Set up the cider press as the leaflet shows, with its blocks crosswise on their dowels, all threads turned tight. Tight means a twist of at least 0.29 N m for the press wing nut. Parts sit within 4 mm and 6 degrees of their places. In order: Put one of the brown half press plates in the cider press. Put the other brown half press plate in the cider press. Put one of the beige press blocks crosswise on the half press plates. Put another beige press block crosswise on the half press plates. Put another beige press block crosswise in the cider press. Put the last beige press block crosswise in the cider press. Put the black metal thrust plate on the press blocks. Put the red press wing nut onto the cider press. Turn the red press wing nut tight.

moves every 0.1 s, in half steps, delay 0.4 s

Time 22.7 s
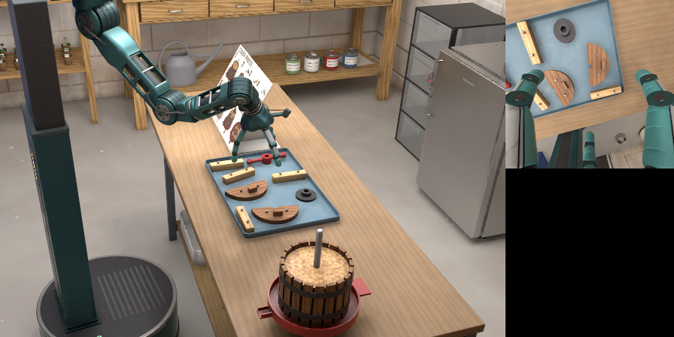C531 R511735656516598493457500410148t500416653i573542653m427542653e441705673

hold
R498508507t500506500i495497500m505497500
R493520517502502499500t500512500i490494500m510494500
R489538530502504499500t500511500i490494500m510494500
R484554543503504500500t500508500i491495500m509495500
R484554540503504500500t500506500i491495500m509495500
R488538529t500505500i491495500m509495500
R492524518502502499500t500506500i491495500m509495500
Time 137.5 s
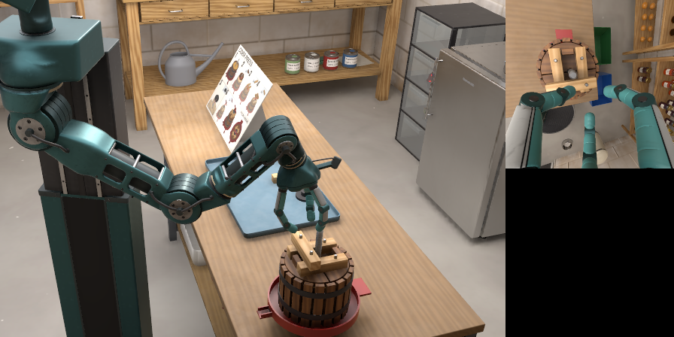C531 R535706528526594479471487405051t500466653i529517653m471517653e465693528

R455498396510524496500
R455498396510526502500
R455496396511526506500
R455496396512526505500
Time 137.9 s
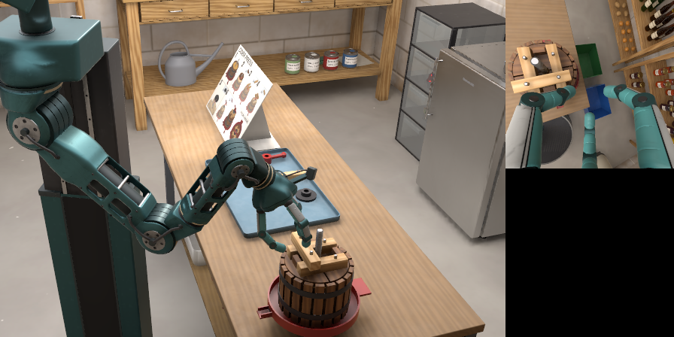C531 R526705510545586476459496409051t500466653i529517653m471517653e453706519

R454496395510526499500
R455496399508524493500
R459498413502522487500
R465498429499518487500
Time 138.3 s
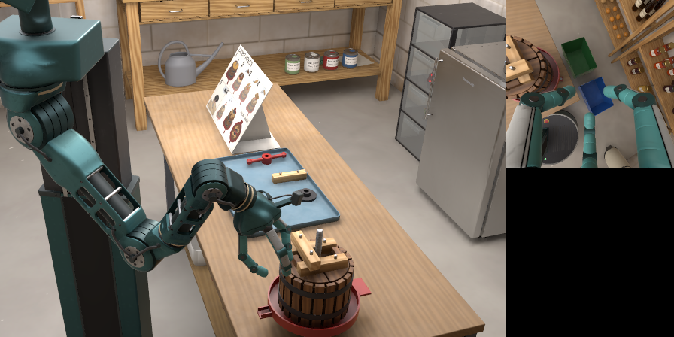C531 R516705488541588475443503418051t500466653i529517653m471517653e447707506

R475498450498512489500
R487500469499508493500
R494500487
R499500496499502498500
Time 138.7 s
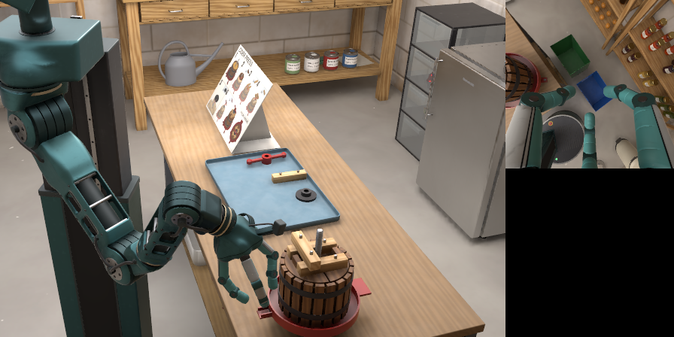C531 R507704467540588474430511430051t500466653i529517653m471517653e440708496

hold
hold
B499500500
B494500503
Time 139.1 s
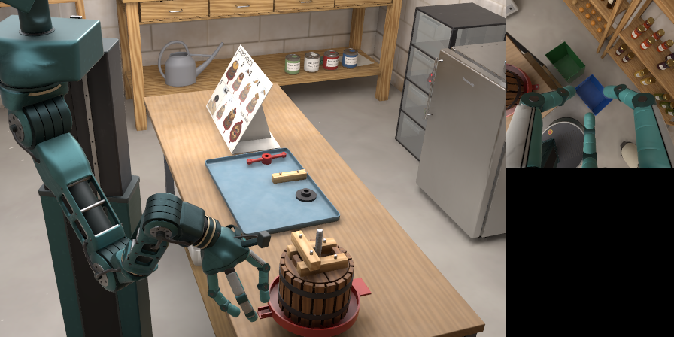C531 R503704459543585471426515434051t500466653i529517653m471517653e436709493

B485500508
B475500513
B465499517
B457499522
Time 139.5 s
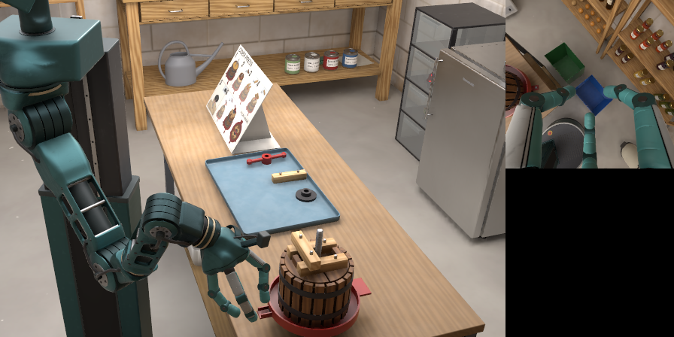C531 R503704459544585470426515434051t500466653i529517653m471517653e436709493

R501498507 B449499524
B443499527
B438498530
B434498533
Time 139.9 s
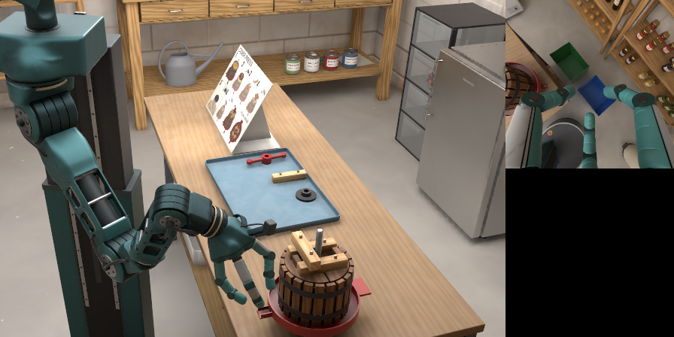C531 R507704472544585472428515432051t500466653i529517653m471517653e439709504

B431498533
R498498504 B430498534
B430498534
B431498533
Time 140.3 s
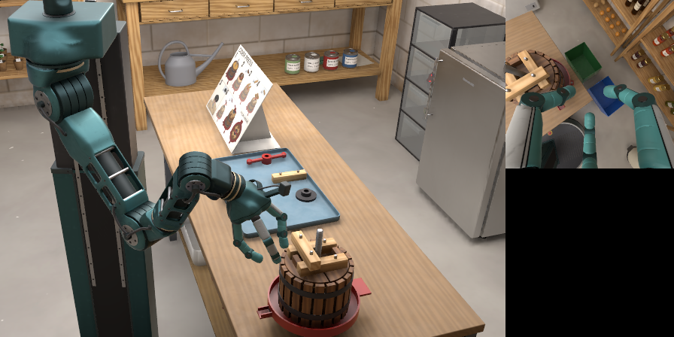C531 R515704505547585475434515426051t500466653i529517653m471517653e444709532

B434498532
B438498530
B444498527
B450499523
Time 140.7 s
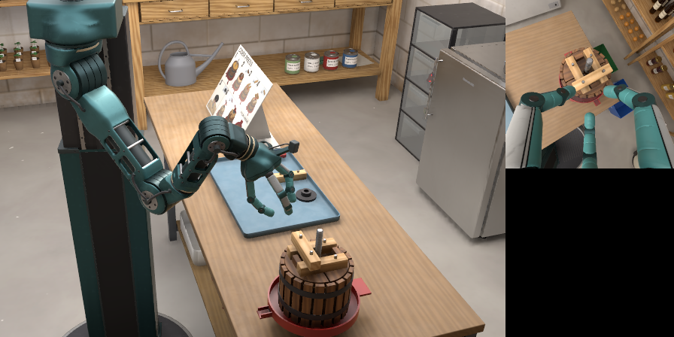C531 R522704548549585480442515420051t500466653i529517653m471517653e448709566

B458499519
B467499516
B476499512
R502502493 B486499505
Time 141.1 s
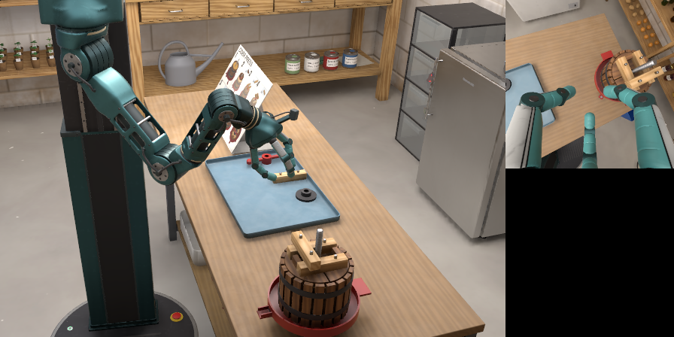C531 R524704586550585484449514415051t500466653i529517653m471517653e449709598

B495500502
B502500507
B505500518
B508500531
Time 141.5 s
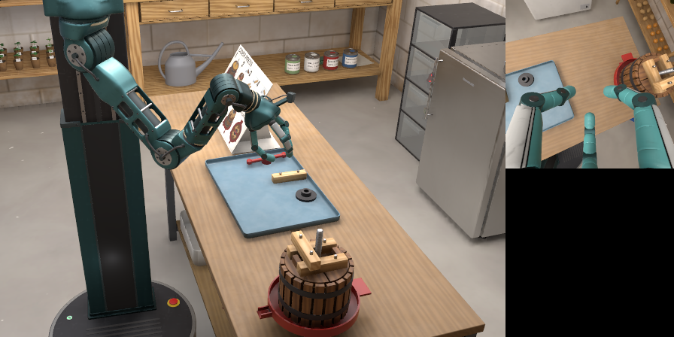C531 R523704608551585487454514413051t500466653i529517653m471517653e448709615

R501500504 B511500543
B513500553
B515500561
R500500500 B517501568
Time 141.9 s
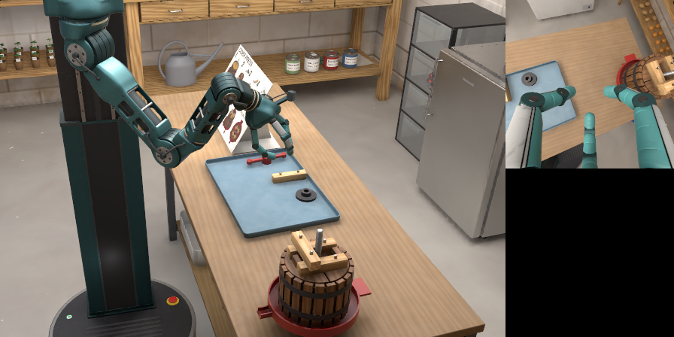C531 R525704610552585488455515412051t500466653i529517653m471517653e449709617

R500500500500498500500 B519501574
B520501579
B520501582
R501500502 B520501583
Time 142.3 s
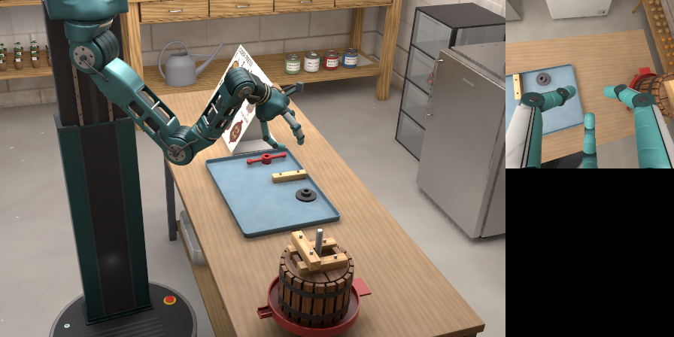C531 R532704626553585496469515406051t500466653i529517653m471517653e456709621

B521501582
B520501580
B519501576
B517501570
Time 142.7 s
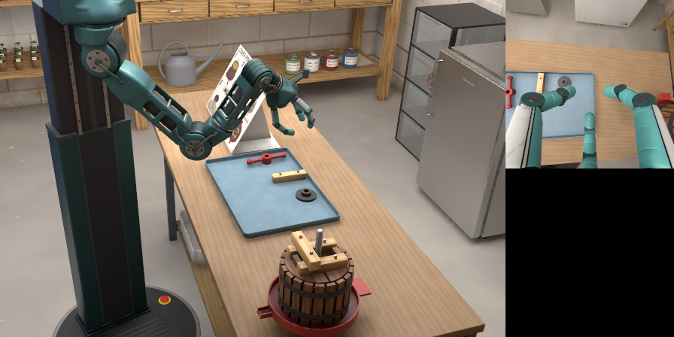C531 R539704650552585508491515402051t500466653i529517653m471517653e466709629

B516501562
B513501553
R499500498 B511501543
B508500531
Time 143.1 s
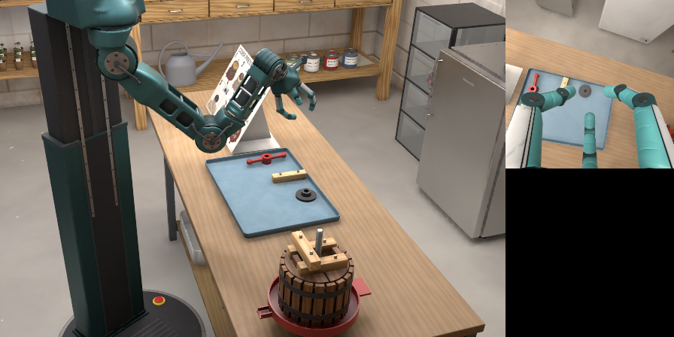C531 R540704677549585520514515402051t500466653i529517653m471517653e474709640

B505500519
R500498497
R500498497500502500500
hold
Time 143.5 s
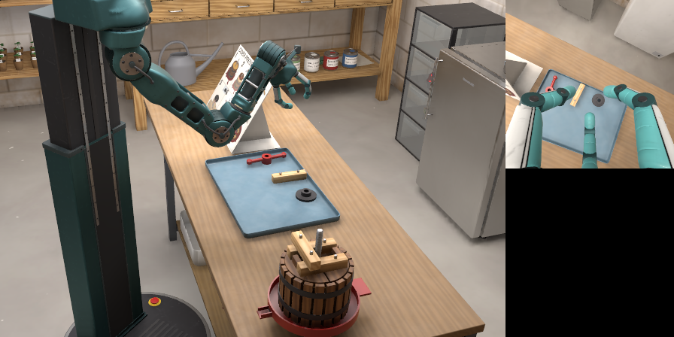C531 R537704696545585527529515405051t500466653i529517653m471517653e477709648

hold
hold
hold
hold
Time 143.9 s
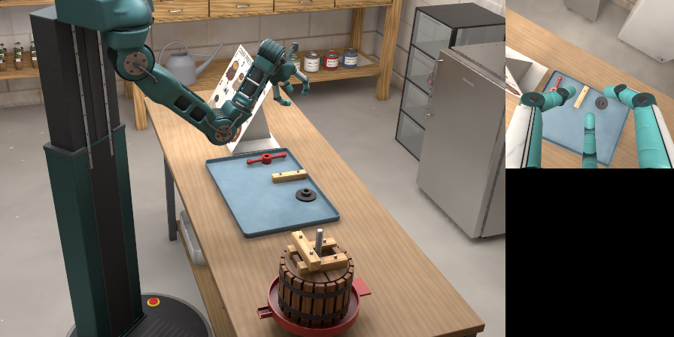C531 R536704699544585528532515406051t500466653i529517653m471517653e478709650

hold
R500516500498500501500
R500536500497500505500
R501560502495500510500
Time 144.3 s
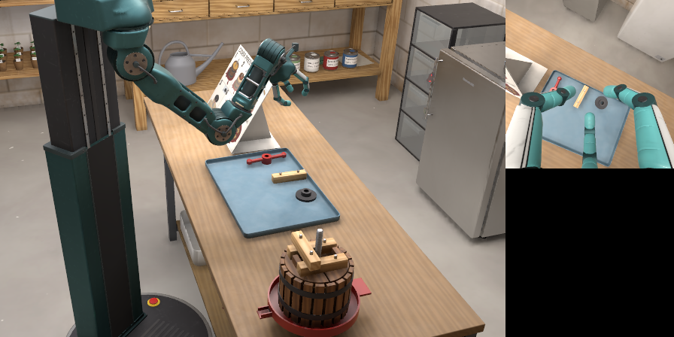C531 R536704699545585528532515406051t500466653i529517653m471517653e478709650

R503576500494500511500
R503594500492500512500
R503604500491500514500
R501610502489500515500
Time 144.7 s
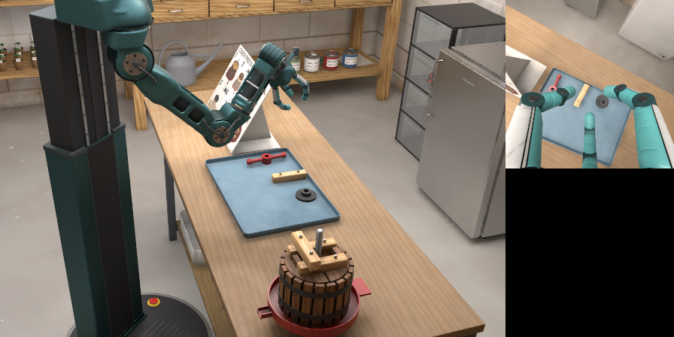C531 R536709699542587527531514406051t500466653i529517653m471517653e477710649

R501610502489500515500
R503610500490500516500
R503606500492500515500
R503596500492500512500
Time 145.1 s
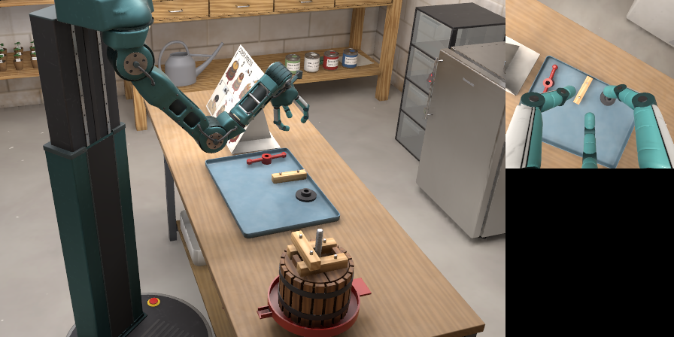C531 R536730699534592521530511405051t500466653i529517653m471517653e472715648

R500582500494500508500
R500562500497500505500
R500544500498500504500
R503528500
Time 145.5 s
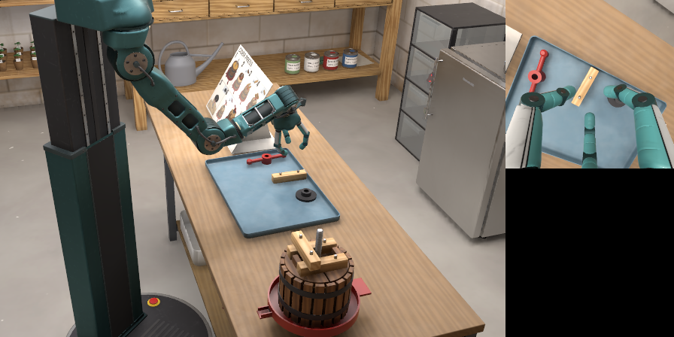C531 R537753699522596514529507405051t500466653i529517653m471517653e471716648

R502516499
R500508500500500500500
hold
R500500500
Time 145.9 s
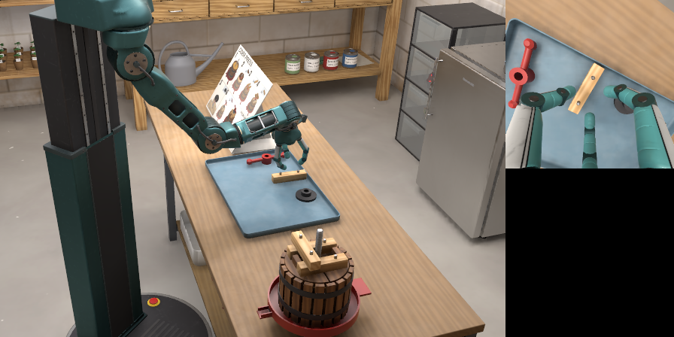C531 R537766699518598511528506404051t500466653i529517653m471517653e471715648

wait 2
R498522501
R498542501498500501500
R498548501
R501538502
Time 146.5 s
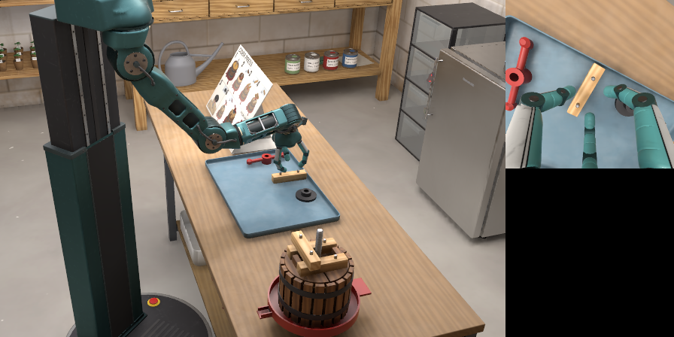C531 R537768699518598511528506404051t500466653i529517653m471517653e471715648

R500530500
R499522498
R499514498
R500506500
